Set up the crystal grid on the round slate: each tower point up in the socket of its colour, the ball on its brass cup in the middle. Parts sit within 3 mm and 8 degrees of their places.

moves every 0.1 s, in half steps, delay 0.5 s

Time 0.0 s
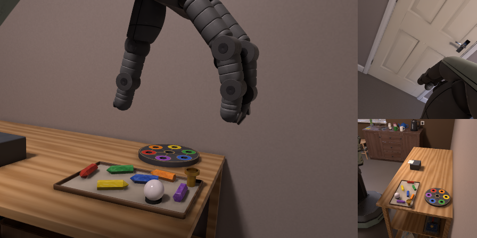C509 R499505320509600503590494457115t519487648i527625649m505626650r484626645e417517300

hold
B504500500
B513500500
B526500500
B537500500
B546500500
B551500500
B553500500
B550500500
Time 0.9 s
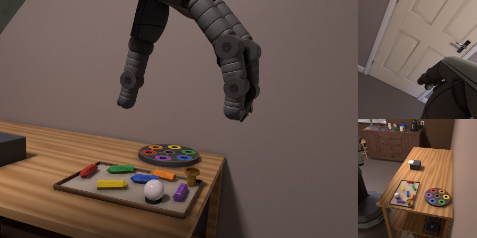C509 R502505324509600504590493457115t519487648i527625649m505626650r484626645e421517305

B545500500
B536500500
B526500500
B513500500
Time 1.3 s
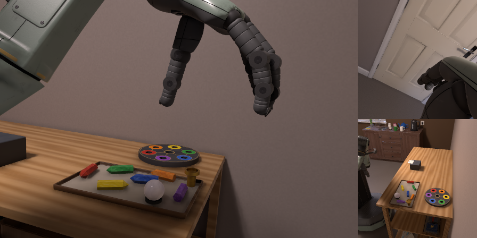C509 R516505346509600503590494457115t519487648i527625649m505626650r484626645e433517323

hold
hold
hold
hold
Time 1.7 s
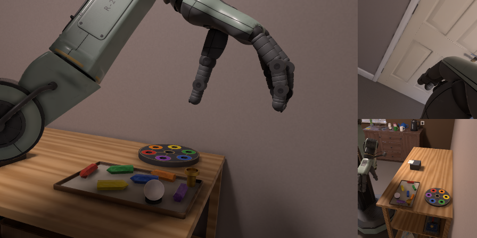C509 R524506358508600503590494457115t519487648i527625649m505626650r484626645e442516337

hold
hold
hold
hold
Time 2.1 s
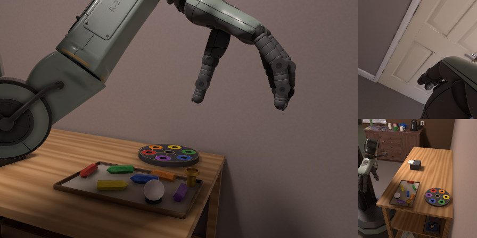C509 R524505357509600503590494457115t519487648i527625649m505626650r484626645e443516337

hold
hold
R500504500
R500514500e500516500
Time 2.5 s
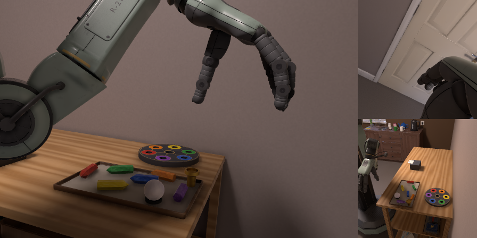C509 R524505358509600503590494457115t519487648i527625649m505626650r484626645e443517337

R500530500e501532501
R500542500e500542500
R500550500e494546497
R500552500e493546495
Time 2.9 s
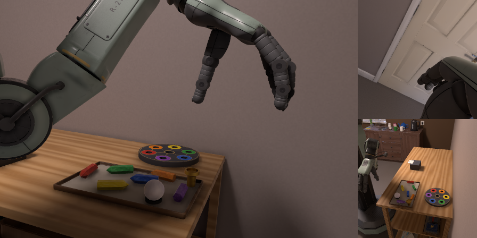C509 R524505358509600503590494457115t519487648i527625649m505626650r484626645e443517337

R500544500e497542500
R500538500e501540501
R500538500e500540500
R500538500e500538500
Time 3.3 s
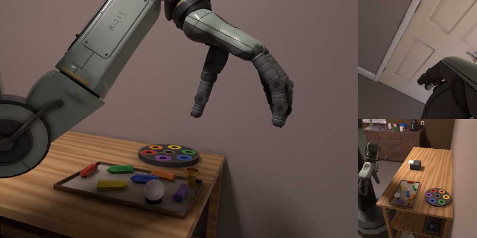C509 R524515358509600503590494457115t519487648i527625649m505626650r484626645e442525337

R500538500e500538500
R500538500e500538500
R500538500e500538500
R500530500e506536503
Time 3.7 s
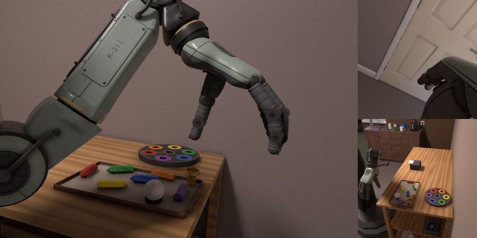C509 R524525358509600503590494457115t519487648i527625649m505626650r484626645e442535337

R500518500e510526505
hold
hold
hold
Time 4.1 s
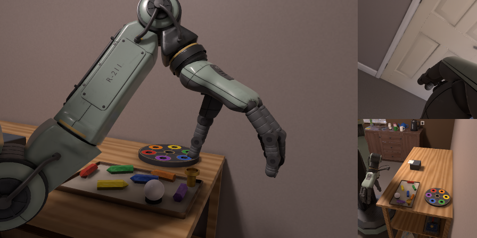C509 R524533358509600503590494457115t519487648i527625649m505626650r484626645e442543337

hold
hold
Rm500499500
Ri498500500m500486501r500492501
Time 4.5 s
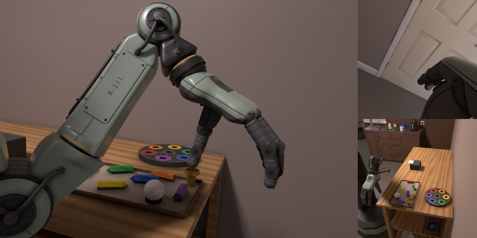C509 R524535358509600503590494457115t519487648i527625649m505626650r484626645e443546338

Ri495500500m501449484r500462497
Ri493500499m502432456r502428468
Rm502446447r502435444
Rm502476460r504463440
hold
Rm501498492
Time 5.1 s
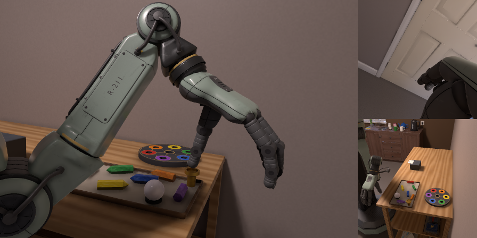C509 R524535358509600503590494457115t519487648i526625649m505618650r484622646e443546337

Rm500500494r500500496
hold
hold
hold
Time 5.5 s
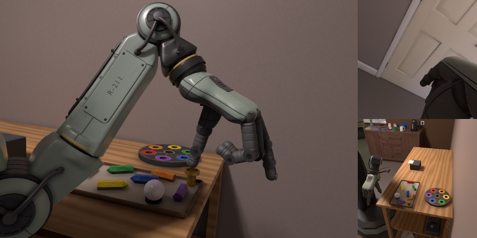C509 R524535358509600503590494457083t520487647i520625648m508553597r486549588e443546337

hold
hold
hold
hold
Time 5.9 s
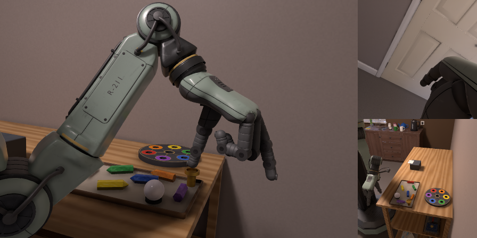C509 R524535358509600503590494457083t520487647i520625648m508553590r487549580e443546337

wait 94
R497500503t500503501i499490502
R494502508t500506501i499487502
R492506515t500509501i500485501
R490508522500498500500t500511500i500488500
R489510529501498501500t500511500i500489500
R486512532503496500500t500511500i500490500
R486512532503494500500t500511500i500489500
R486512532504494502500t500511500i500489500
